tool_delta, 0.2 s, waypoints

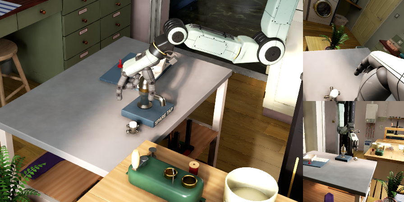R -15 890 1473, 0 100 -4, -100 -1 -6, 59, tips 19 3 149, 19 109 150, 8 52 89, -13 48 79. Base. Camera 1029, 2 52 85, 100 -5 0

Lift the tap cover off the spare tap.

R482494457501502498502t500499500i500501500m500500500r500500500 B500500500
